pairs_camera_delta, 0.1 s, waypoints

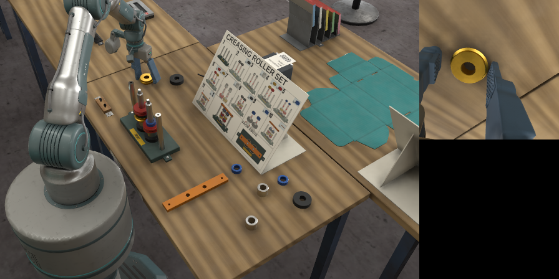R -277 -253 1786, 0 71 71, -89 -32 33, 71. Base. Camera 1111, 0 -70 -71

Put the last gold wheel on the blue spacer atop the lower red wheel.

position x=+0 y=+0 z=+0 rotation rx=-0.1 ry=-0.2 rz=-0.3 grip=-25 | base forward=+0 left=+1 turn_left=+0.0
